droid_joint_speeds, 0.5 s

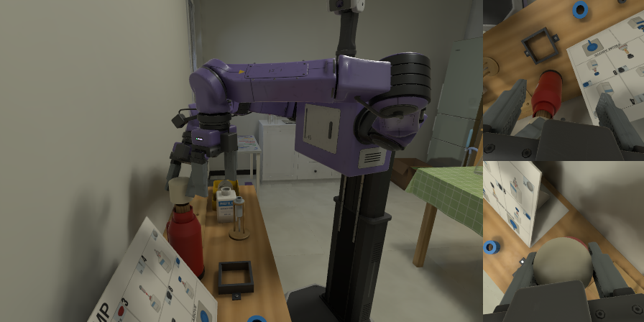R joints 100 1 81 60 -69 -69 40, 638 113 279, 39 32 -87, 64 -77 0, 63. L joints 124 40 61 81 -30 -107 -165, 569 245 343, 0 0 -100, 80 60 0, 92. Torso joints 810. Base. Camera 694 763 564, -32 -90 -31, -94 34 -1

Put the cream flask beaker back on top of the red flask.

[-0.04, -0.01, -0.04, 0.00, -0.04, 0.07, -0.01, 0.42, 0.00, 0.00, 0.00, 0.01, 0.00, 0.00, 0.00, 0.02, 0.000, 0.000, 0.000, 0.000]
